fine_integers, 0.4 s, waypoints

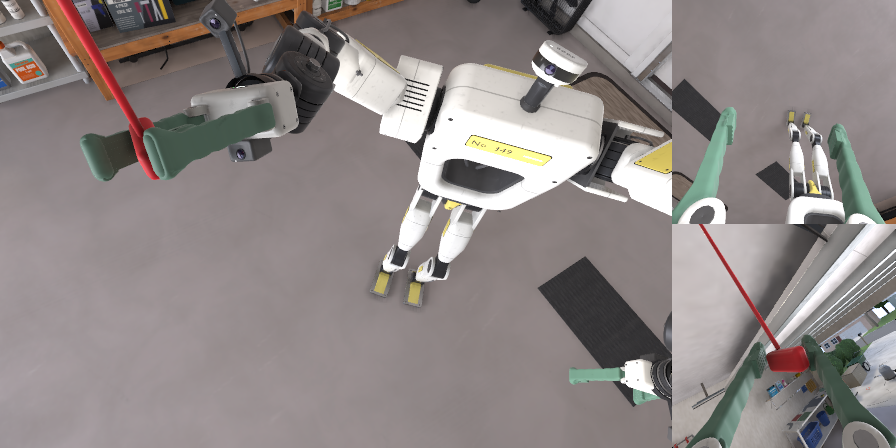R 705 -482 2007, 84 -18 51, 6 -91 -41, 48. L 597 291 1383, 0 0 -100, 0 -100 0, 124. Camera 833 -311 2251, -44 -6 -90, -28 96 7
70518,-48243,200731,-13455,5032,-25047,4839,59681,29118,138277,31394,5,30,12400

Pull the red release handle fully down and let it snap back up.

70434,-48142,196631,-13424,5559,-25179,3946,59514,29134,138398,31413,-8,3,12400
